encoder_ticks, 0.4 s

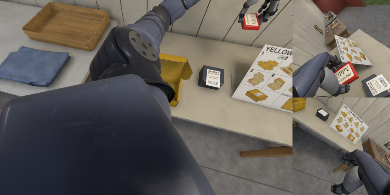R joints 22 75 -27 116 91 -55 -24, 455 -294 236, 3 4 -100, 62 78 5, 71, tips 15 3 125, 21 89 125, 4 90 126, -12 90 122, -27 92 108. L joints 48 56 -10 87 76 -88 -20, 575 423 382, 7 -4 -100, -87 49 -9, 51, tips 15 -12 124, 21 -78 125, 4 -78 126, -13 -78 122, -27 -73 109. Torso joints 777. Base. Head 75 64. Camera 68 59 688, 11 43 -90, 97 -25 0
2304,2904,1737,3370,3088,1423,1773,71,15,3,125,21,89,125,4,90,126,-12,90,122,-27,92,108,2593,2686,1931,3036,2910,1042,1824,51,15,-12,124,21,-78,125,4,-78,126,-13,-78,122,-27,-73,109,777,0,0,2048,2906,2772

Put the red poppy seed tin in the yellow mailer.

2307,2898,1734,3367,3085,1419,1774,71,15,3,124,21,89,125,4,90,126,-12,90,122,-27,92,108,2592,2687,1931,3035,2911,1043,1823,36,16,-35,120,21,-66,123,4,-70,124,-12,-75,121,-27,-73,109,777,0,0,2122,2906,2772
